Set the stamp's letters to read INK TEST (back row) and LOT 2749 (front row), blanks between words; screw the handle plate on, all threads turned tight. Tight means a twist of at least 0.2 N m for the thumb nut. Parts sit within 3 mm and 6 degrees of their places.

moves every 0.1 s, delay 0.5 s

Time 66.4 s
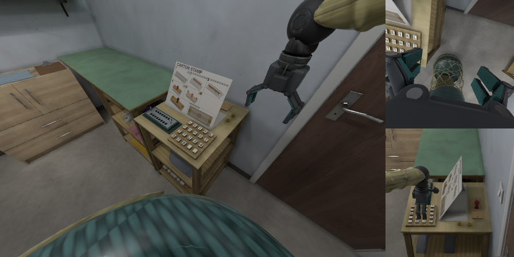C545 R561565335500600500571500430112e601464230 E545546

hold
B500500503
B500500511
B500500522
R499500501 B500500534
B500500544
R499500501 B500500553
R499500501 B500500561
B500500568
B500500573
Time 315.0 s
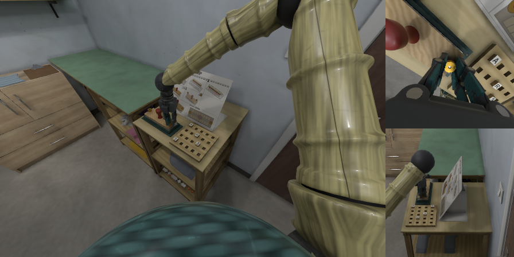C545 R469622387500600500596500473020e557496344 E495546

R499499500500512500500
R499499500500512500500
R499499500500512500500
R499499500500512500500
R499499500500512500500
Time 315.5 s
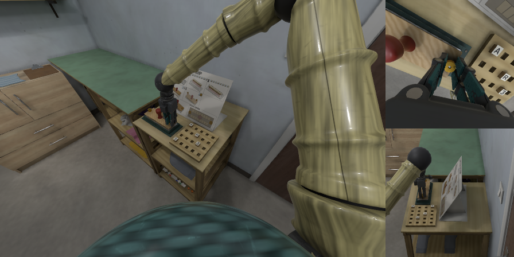C545 R469622387500600500589500454020e554494342 E495546

R499499500500512500500e496497497
R499499500500512500500
R499499500500512500500
R499499499500512500500
R499499499500512500500
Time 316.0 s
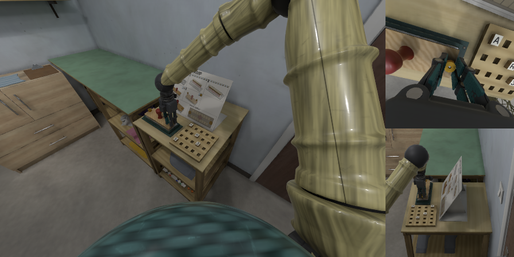C545 R469623387500600500577500436021e550491340 E495546

R499499500500512500500
R499499500500512501500
R499499500500511501500
R499499499500510500500e496497497
R499499499500508500500
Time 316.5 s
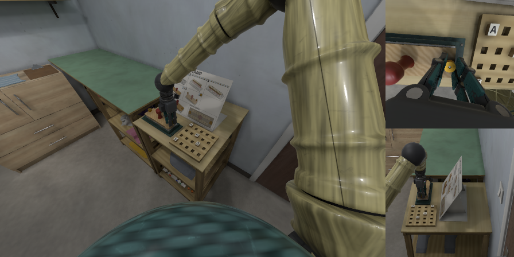C545 R469623387500600500561500421021e547489338 E495546

R499499499500506500500
R499499499500506500500
R499499499500506500500
R499499499500507500500
R499499499500507500500
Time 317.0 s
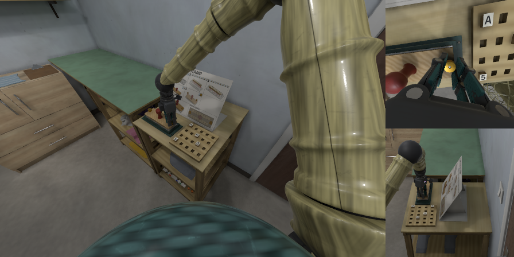C545 R469623387500600500545500411021e544487336 E495546

R499499499500506500500
R499499499500506500500
R499499499500507500500
R500500500500499500500
hold
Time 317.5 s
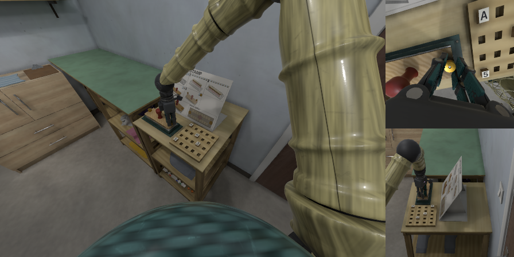C545 R469623387500600500536500407021e542486334 E495546

hold
R500500500500499500500
hold
R499500500500501500500
R499500500500509500500
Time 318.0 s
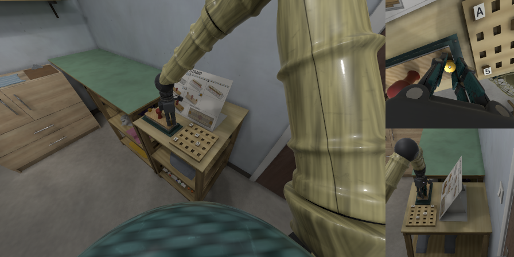C545 R469623387500600500529500404021e540485334 E495546

R500500500500516500500
R500500500500517500500e491496494
R500500500500499500500
R500500500500492500500
hold
hold
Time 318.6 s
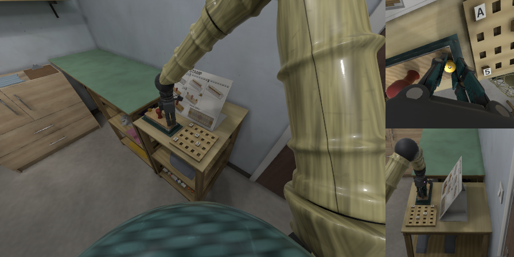C545 R469623387500600500523500403021e538484332 E495546

hold
R500500500500500500514
hold
hold
hold
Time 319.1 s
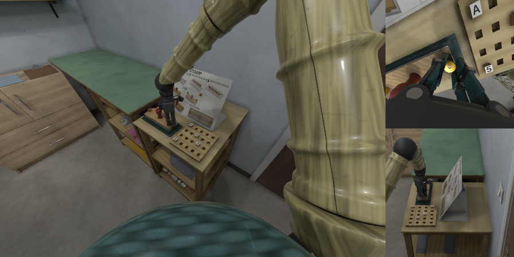C545 R469622387500600500521500402021e539484332 E495546

R500499500
R499494500
R499487499500500500525
R500474498
R501461496e514482484
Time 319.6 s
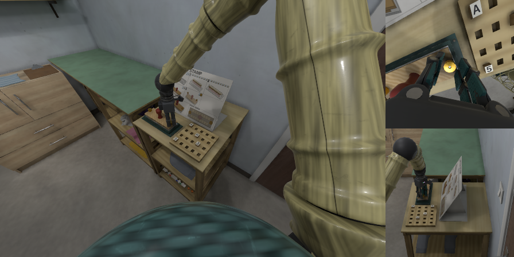C545 R469623387500600500521500402035e539484333 E495546

R503453488e518477478
R504453478e518474472
R505459471e517474470
R505466467e516477470
R505477473
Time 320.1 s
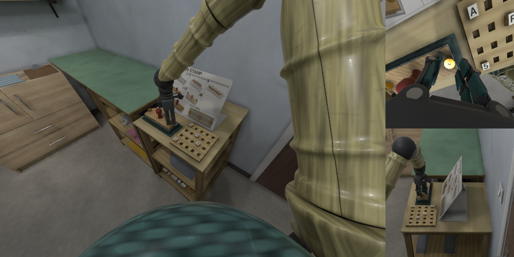C545 R469617387500600500521500402047e540481330 E495546

R504486482
R501494491
R500499497
hold
R500500500
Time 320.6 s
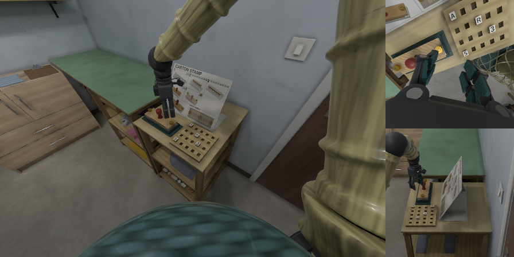C545 R471594375500600500521501402060e550468315 E495546

hold
hold
hold
hold
hold
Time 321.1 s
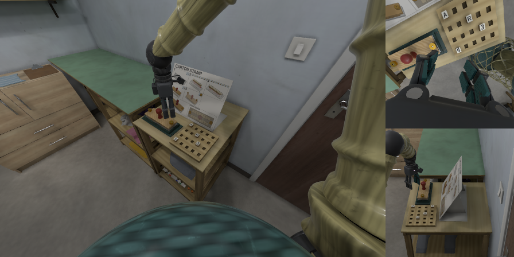C545 R472590370500600500521500402060e551465310 E495546

hold
hold
hold
hold
hold
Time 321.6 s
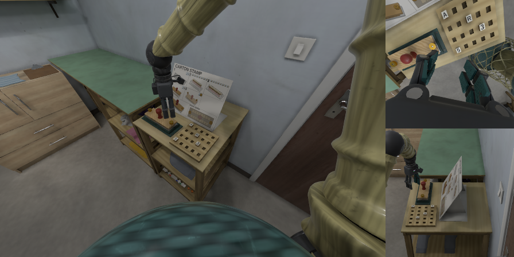C545 R472590370500600500521500402060e551465311 E495546

hold
hold
hold
hold
hold
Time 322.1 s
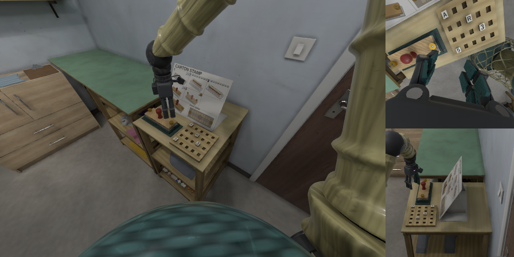C545 R472590370500600500521500402060e551465311 E495546

done
